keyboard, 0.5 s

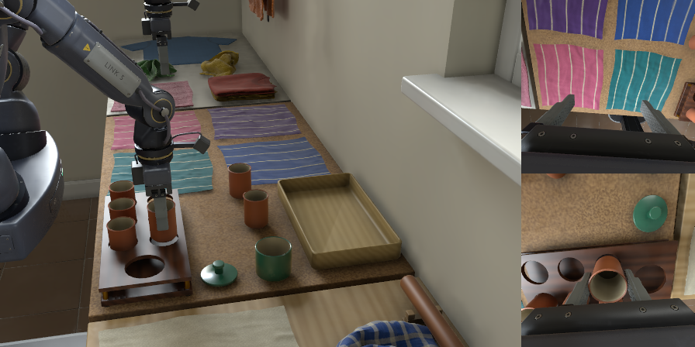R -197 582 977, 0 100 0, 19 0 -98, 54. L -255 432 1487, 0 100 0, 19 0 -98, 110. Base. Camera 676, -1 45 89, 100 1 0

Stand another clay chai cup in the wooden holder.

R> f12 x2
